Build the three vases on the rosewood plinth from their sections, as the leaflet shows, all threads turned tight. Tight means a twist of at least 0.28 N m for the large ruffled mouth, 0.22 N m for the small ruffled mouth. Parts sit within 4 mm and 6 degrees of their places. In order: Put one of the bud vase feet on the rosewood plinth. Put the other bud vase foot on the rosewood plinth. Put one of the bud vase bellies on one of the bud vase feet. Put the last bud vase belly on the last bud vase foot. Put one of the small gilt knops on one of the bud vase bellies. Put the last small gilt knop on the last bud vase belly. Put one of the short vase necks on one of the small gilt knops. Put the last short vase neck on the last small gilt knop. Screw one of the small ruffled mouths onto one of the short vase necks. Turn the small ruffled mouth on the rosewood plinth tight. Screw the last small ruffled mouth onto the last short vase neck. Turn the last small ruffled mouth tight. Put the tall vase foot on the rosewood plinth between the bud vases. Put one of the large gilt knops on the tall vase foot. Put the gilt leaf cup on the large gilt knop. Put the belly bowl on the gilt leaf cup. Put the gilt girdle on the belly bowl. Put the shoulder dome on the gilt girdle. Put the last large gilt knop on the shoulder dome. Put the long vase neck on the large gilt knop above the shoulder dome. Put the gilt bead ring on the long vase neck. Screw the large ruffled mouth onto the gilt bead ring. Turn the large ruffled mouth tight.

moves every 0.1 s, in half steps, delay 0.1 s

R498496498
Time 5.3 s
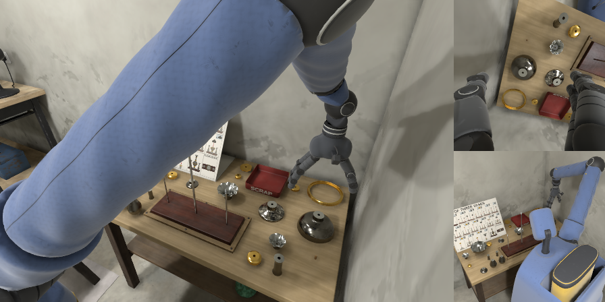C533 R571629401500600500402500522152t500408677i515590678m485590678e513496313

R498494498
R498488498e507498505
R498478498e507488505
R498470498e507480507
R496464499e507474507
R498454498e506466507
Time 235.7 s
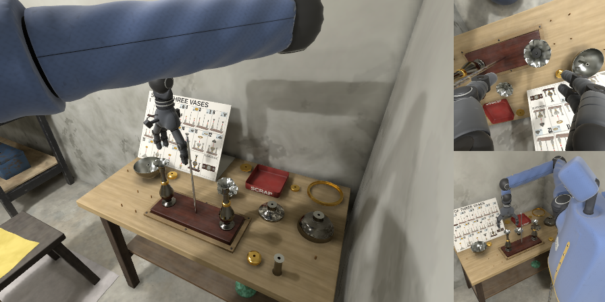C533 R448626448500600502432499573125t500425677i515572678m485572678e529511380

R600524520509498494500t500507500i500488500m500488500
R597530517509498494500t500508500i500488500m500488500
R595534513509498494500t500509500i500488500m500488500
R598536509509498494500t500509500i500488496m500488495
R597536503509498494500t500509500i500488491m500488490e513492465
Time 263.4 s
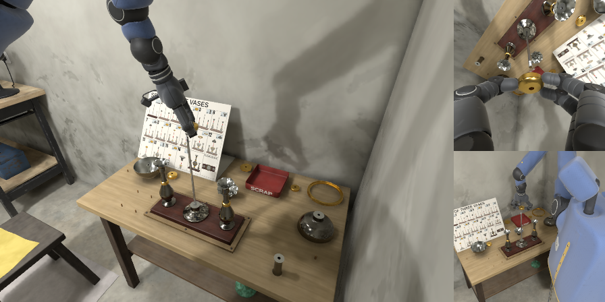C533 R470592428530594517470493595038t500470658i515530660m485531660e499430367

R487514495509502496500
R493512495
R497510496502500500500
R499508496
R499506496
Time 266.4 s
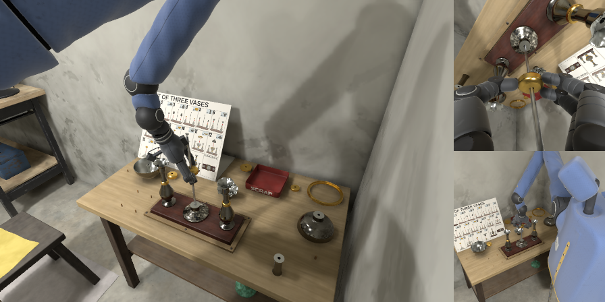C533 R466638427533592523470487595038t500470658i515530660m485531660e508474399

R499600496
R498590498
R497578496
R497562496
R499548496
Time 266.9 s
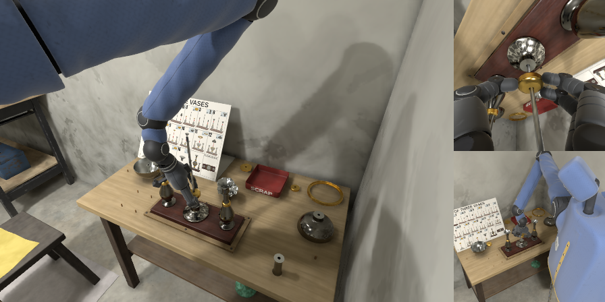C533 R466664427533592523470487595038t500470658i515530660m485531660e512501404

R500530498
R498516498
R497506496
hold
R499498496
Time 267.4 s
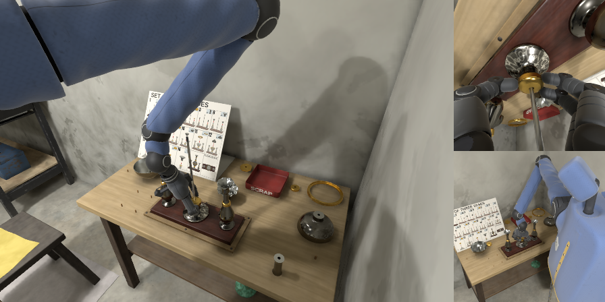C533 R466672427533592523470487595038t500470658i515530660m485531660e512509405

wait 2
Rt500503499i500497499m500496498
Rt500501500i500499500m500499500
Rt500498500i500502500m500502500
Rt500497500i500503500m500503500
Rt500496501i500504501m500504502
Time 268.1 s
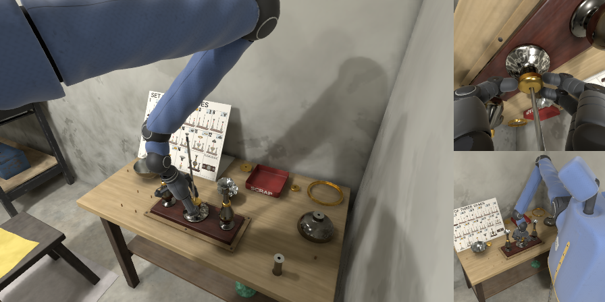C533 R466672427533592523470487594040t500468658i515531660m485531660e512509405

Rt500496502i500505503m500504503
Rt500496502
Ri500502502m500502501
hold
hold
R495478497t500496507i500505508m500505508
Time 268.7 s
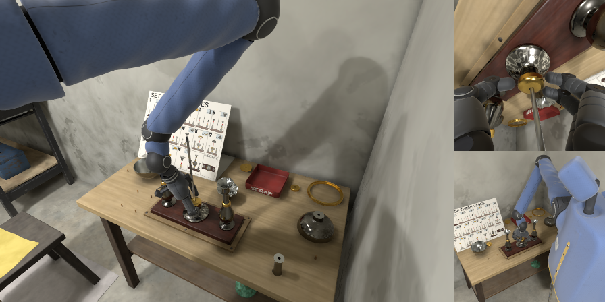C533 R466672427533592523470487594051t500463660i515536663m485536663e512509405

R491456496t500494509
R487432495m500504506
R483416495
R480402494500494498500t500498501
R480394492500488498500t500500499
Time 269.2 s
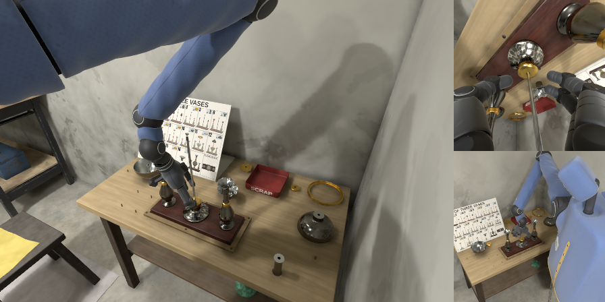C533 R463657426532592524470486594062t500457669i515542671m485542671e511500404

R482390493498480500500t500501500
R484390493496474501500t500501500
R491392494496468499500
R501396496496464499500
R521400502496464501500
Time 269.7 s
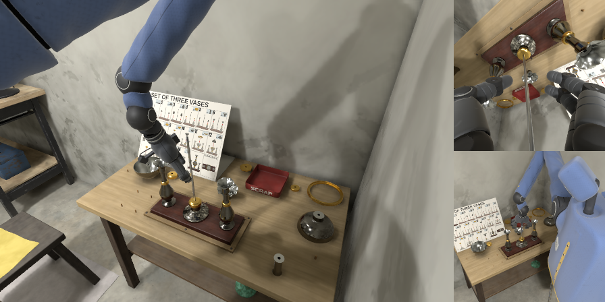C533 R460629425527592528449489585062t500457670i515542671m485542671e508470396

R539412512496464501500
R557436531496462501500
R568462553496460501500
R568486572496462501500
R562502581498462500500
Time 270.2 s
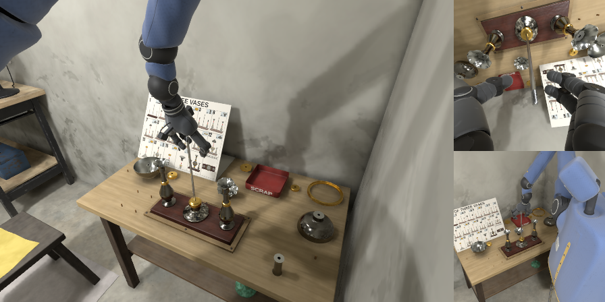C533 R472613433517593533423492563062t500457670i515542671m485542671e508443370

R552514583498462498500
R550522584498462498500e514530518
R547528580498464498500
R546534576499464496500
R547542572499462496500
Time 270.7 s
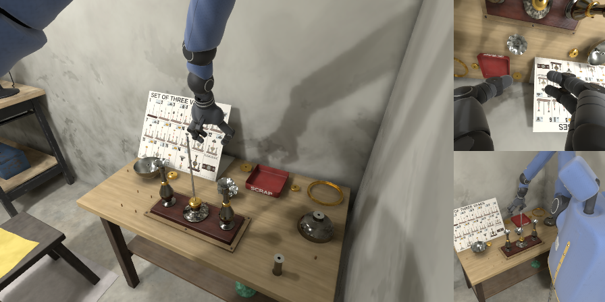C533 R486619456507594533406495534062t500457670i515542671m485542671e512447369

R549546570500462498500
R547552568502464498500
R546556566501464496500
R545560562501462496500
R547562558501462496500
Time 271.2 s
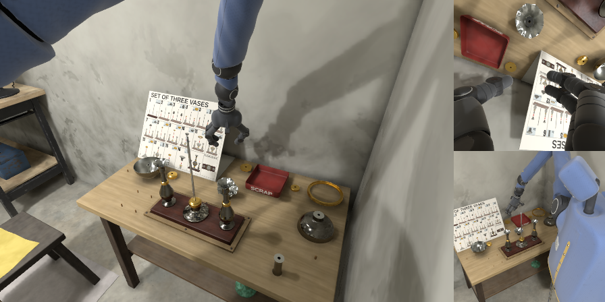C533 R499633475497594533400498499062t500457670i515542671m485542671e515461380

R546566556501464496500
R544566554501464496500
R544568554501464496500
R544568554501466496500
R544572554501468496500
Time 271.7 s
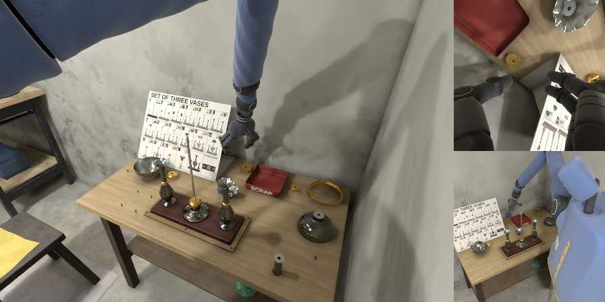C533 R511652490489595530406500465062t500457670i515542671m485542671e515480392

R543574552501472496500
R536572546504480497500
R527566533504488497500
R517556521502494498500
R508542511502496498500
